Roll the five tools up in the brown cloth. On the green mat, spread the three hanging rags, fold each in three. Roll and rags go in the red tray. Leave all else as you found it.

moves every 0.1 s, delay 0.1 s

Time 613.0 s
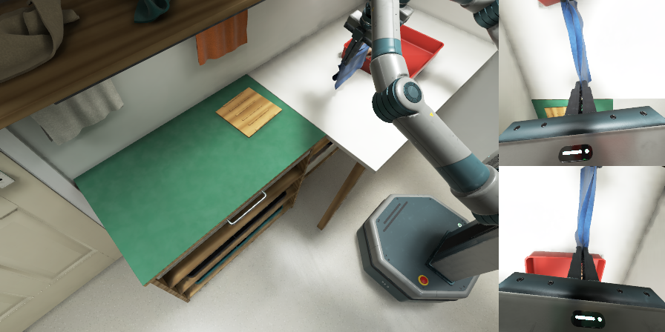C559 R630675514488598512431482571003e717631497 L598675483488598513569518429004e604635390

B499429500
B499431500
B499432500
B499435500
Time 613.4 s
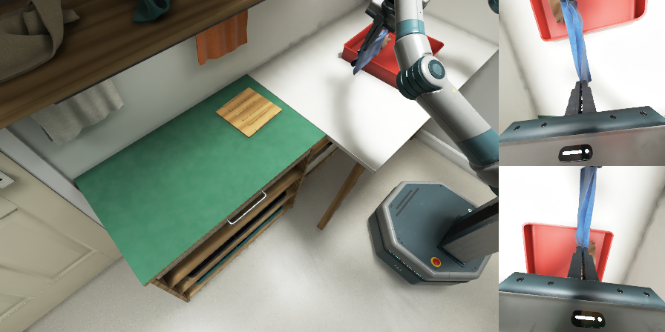C559 R652675536487598512431482571003e740631519 L620675505488598513568518429004e627635412

B499438499
B499441499
B499446500
B499451500
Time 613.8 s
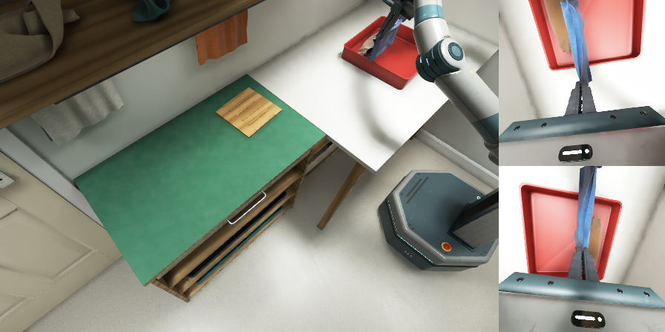C559 R672675555487598512432482571003e760631538 L640675523488598513568518429004e647635431

B499455500
B500460500
B500466500
B500472499
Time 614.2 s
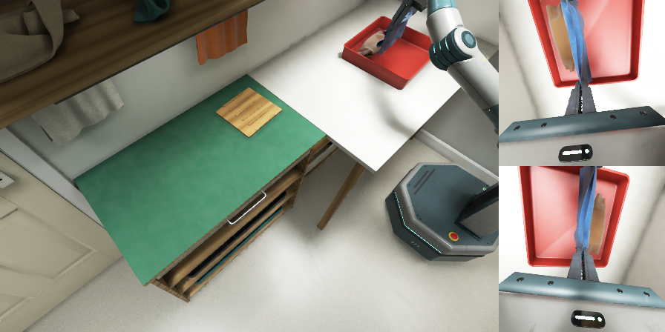C559 R686675568487598512432482571003e775631552 L654675537488598513568518429004e662635445

B499478500
B499485500
B500491500
hold
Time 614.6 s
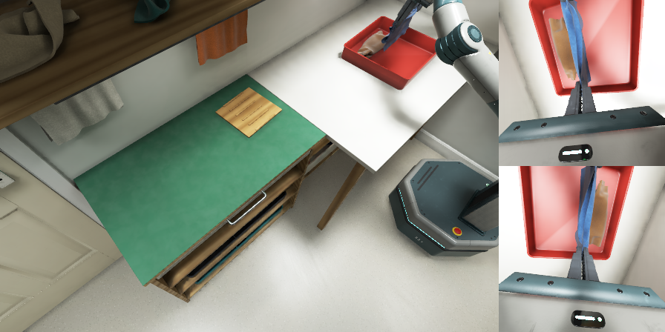C559 R693675574487598512432482571003e783631558 L661675542488598513568518429004e669635452

hold
hold
hold
hold
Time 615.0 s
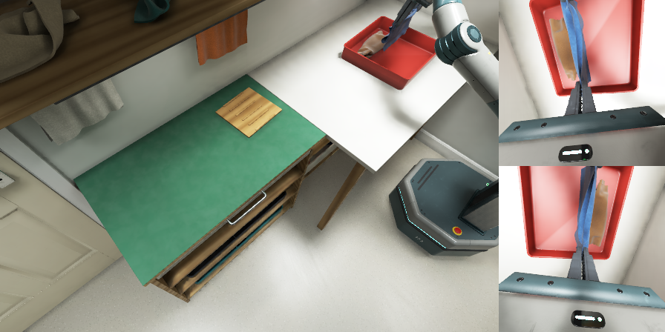C559 R693675574488598512432482571003e783631559 L661675543488598513568518429004e670635453

hold
hold
hold
hold
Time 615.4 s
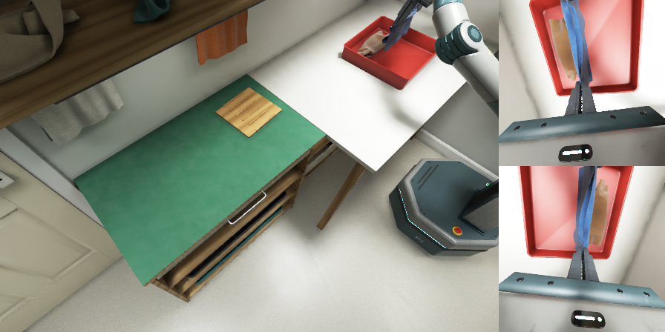C559 R693675574488598512432482571003e783631559 L661675543488598513568518429004e670635453

hold
hold
hold
hold
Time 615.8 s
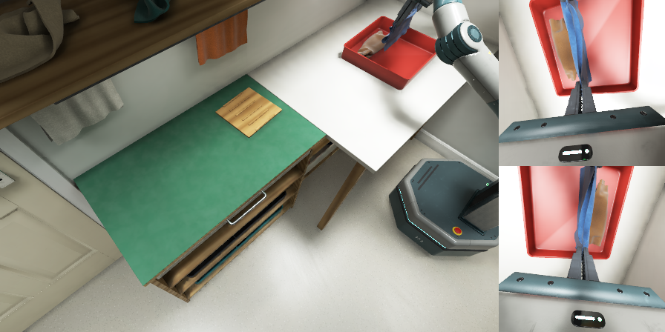C559 R693675574488598512432482571003e783631559 L661675543488598513568518429004e670635453

hold
R499503501 L499503501
R497507503501500501500 L497507503501500501500
R493514507502500501500 L493514507
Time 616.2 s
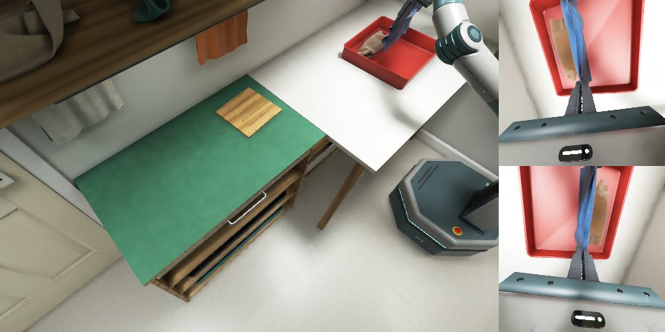C559 R692675574487598512432482571003e783631559 L661675543488598513568518429004e670635453

R491519510502500502500 L491519509502499502500
R489521511502499502500 L489522511502499502500
R489522511503499503500 L489522511503499503500
R489522510503499503500 L490522510503499503500
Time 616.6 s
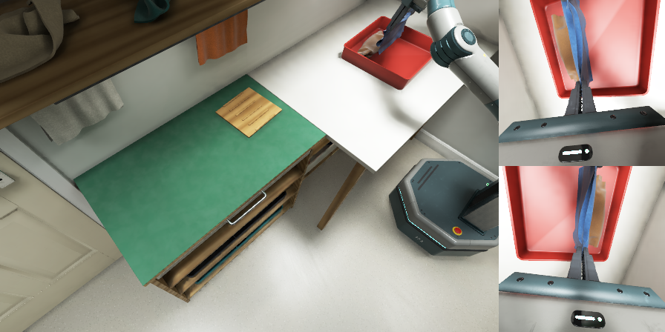C559 R689682578486598515432480570003e782635560 L657682546486598515569521430004e668639454

R490522509503500503500 L491522509
R492520507503500502500 L493519507502500502500
R495518505502500502500e499508503 L495518504502500502500
R499515502502500503500e503507506 L498516501503500503500
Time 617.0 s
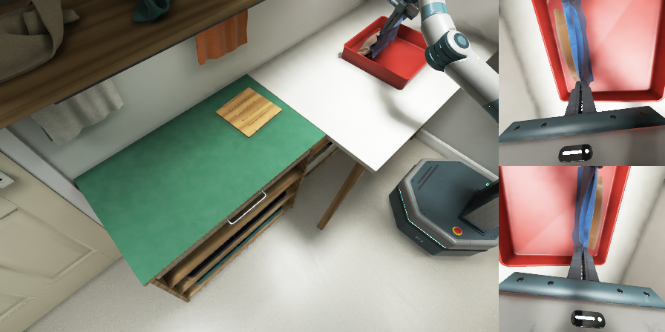C559 R685690581483597518432475569003e781639562 L654690550483597517568524431004e667644455

R502514499502500503500e506506507 L501515499503500503500
R505513496503500502500 L504513496503500502500e492505492
R506512493502500502500 L507512494502500502500
R508511492502500502500 L508510491502500502500
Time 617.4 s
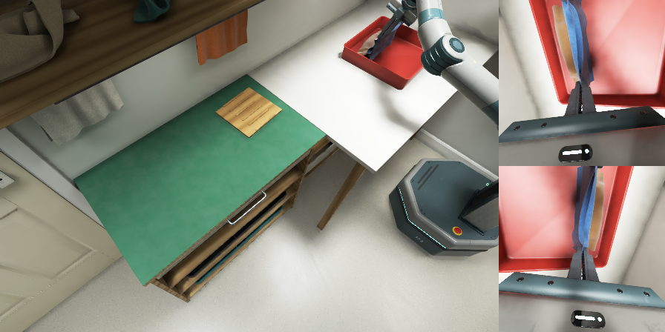C559 R686695581480596520433472568003e783641565 L654695549480596520568528432004e664646452

R509510490502500502500 L510510490
R511511489502500502500 L510511489502500502500
R511511489502500502500 L511512488503500502500
R512512488502499503500 L512513487503500502500
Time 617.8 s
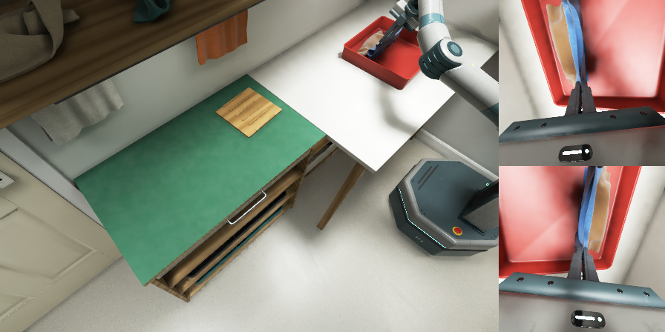C559 R689699578478595523434468568003e788641567 L657699546477595522567532433004e661647448

R513513487502499503500 L512512487503500502500
R513513487503500503500 L513513488503500502500
R513513488503500503500 L512513488503500503500
R512513488503500503500 L512513488503500503500
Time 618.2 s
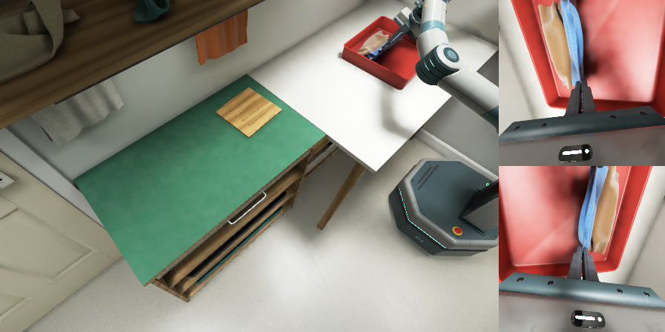C559 R693704574475593526435464566003e793642570 L661704542475593526566536434004e657648443

R512513487502500503500 L512512487502500503500
R512513487502500502500e509502504 L513512487502500502500
R512513487502500502500 L513513487503500502500e495503492
R512512488503500503500 L513513487503500502500
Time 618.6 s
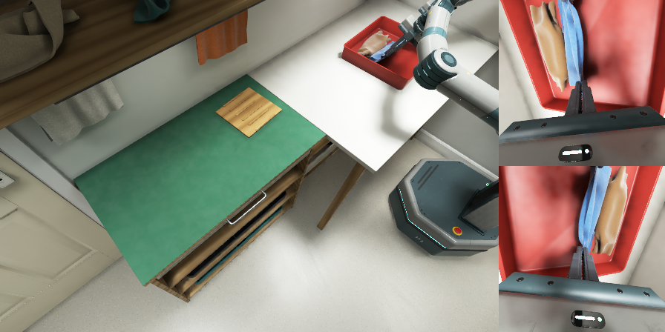C559 R697709570471591529436459565003e798643573 L665709538471591529564541435004e655650439

R513512487503500503500 L512513487503500503500
R513512487503500503500 L513513488502500503500
R512513488503500502500 L512513488502500503500
R511511490502500502500 L510511489502500502500
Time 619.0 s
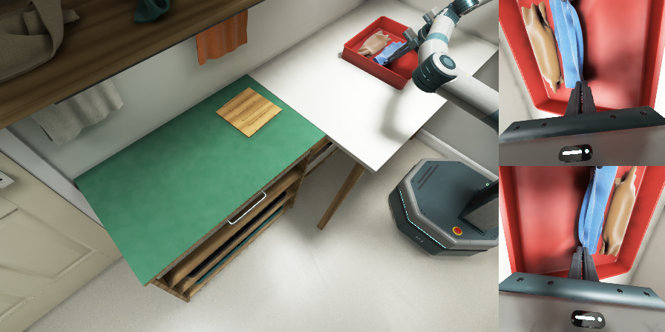C559 R701713565468589532437455563003e801643574 L669713534468589532563545437004e653651436

R509509491 L508508490
R508507492501500501500 L507506492501500501500
R507506492 L508506493501500501500
R507506493501500501500 L508506493
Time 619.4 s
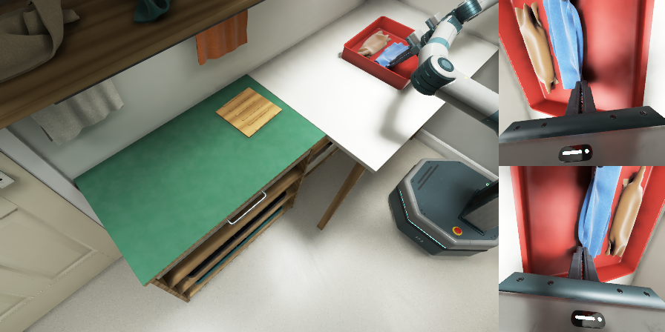C559 R704717563467588534438452563003e802644575 L672717531466588534562548438004e652652435

R507506493501500501500 L507506493501500501500
R507506493501500501500 L507505493
R506505493501500501500 L506505493501500501500
R506504494 L505504494
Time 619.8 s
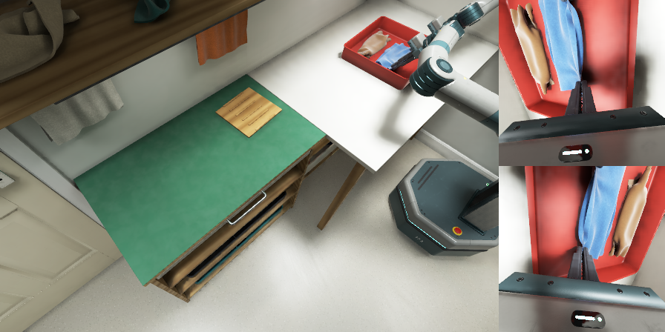C559 R706719560466587535439451562003e803645576 L674719529466587535562549438004e652653435

R505503495 L504503495
L503502497
hold
hold
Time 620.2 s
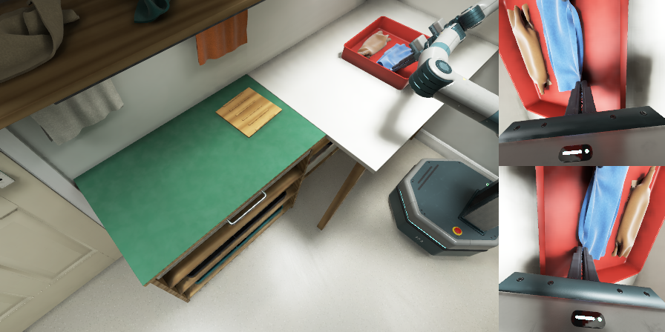C559 R707720559465587535439451562003e804646576 L675720528465587535561549438004e651654434

hold
R501499499499500499511 L502499498499500499511
R503499497497500497517 L504499497497500497517
R505499495494500494500 L506499495494500494500
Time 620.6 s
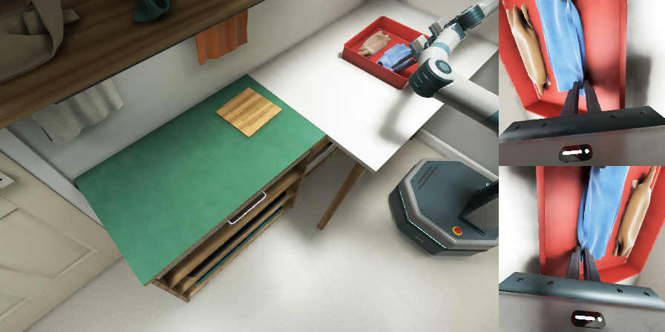C559 R707720559466587534439452562020e804646576 L676721527466587534562549438021e651654434

R507499492492500492500 L507499493492500492500
R508500491491500491500e495497497 L508499491491500491500
R509500490491500491500e495497497 L509499490491500491503
R509497491492500491500e495499498 L509497491491500491500
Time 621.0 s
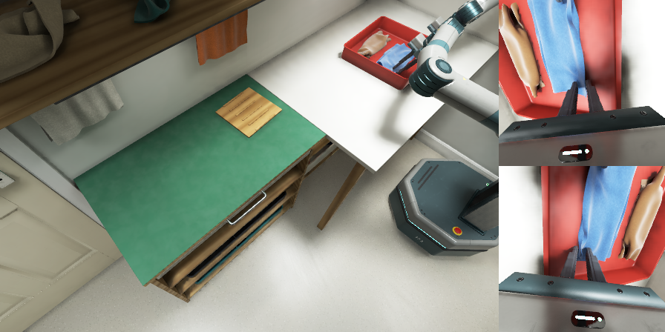C559 R710721557474593526435463566020e803645575 L678721525474593526566537434024e652653435

R508494492492500492506e495500498 L508494492492500492503
R505489495 L505488495e503494503
R501484498497500497507 L502484499497500497503e504490502
R499480500 L499480501
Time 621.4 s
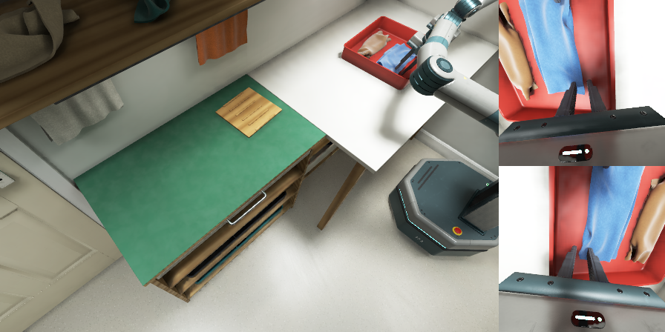C559 R712719555482597518432474569029e802644575 L680718523482597518568525431030e652653436

R498479502500500500503 L498480502500500500503
R496478504501500501500 L496478503501500501500
R495477506502500503503 L494477505503500503503
R493476507504500504500 L493476507504500504500
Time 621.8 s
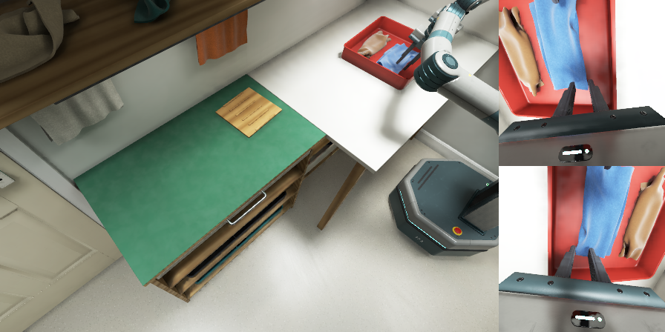C559 R711712556482597518432474569035e802641573 L679711524482597518568525431036e654649436

R492475509505500505503 L492475509505500505503
R491474509505500505500 L491474510505500505500
R491475509505500505500 L491475509505500505500
R492479507505500504500 L492479507504500504500
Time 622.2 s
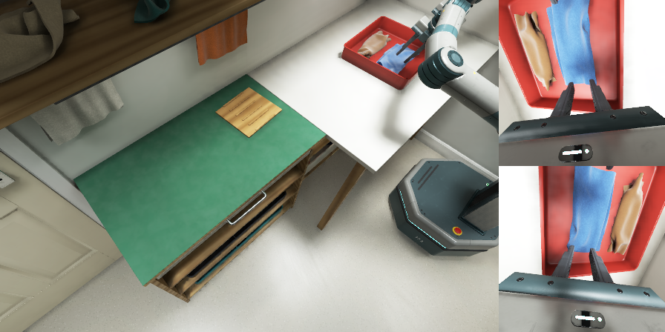C559 R708703559477594523434467567038e803638572 L676703527477594523567533433039e655645435

R494484506504500503500 L494484505504500504500
R496489503 L496490503
R498494501501500501503
R500498500 L500498500
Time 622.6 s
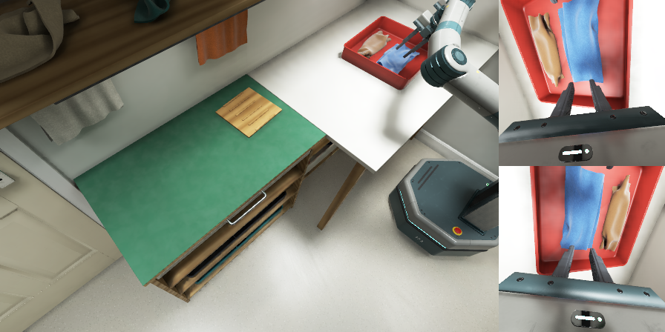C559 R706698561474593527435462566038e803636571 L674698529473592527565538434039e656643434

hold
hold
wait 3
R498495502503500503500e500496498 L498495502502500502503
R495490504506500506503 L495490505505500505505
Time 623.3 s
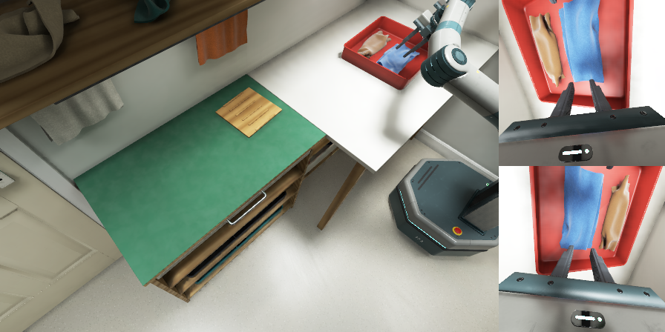C559 R705698561474593527435462566041e803636571 L674698529473592527565538434039e656642434

R492483508510500510500 L491483508510501510500
R490478511513500513503 L489478511513501513500e501491492
R487475512515501515500 L487475513515501514500
R487474513515501515500 L486474514515500515505
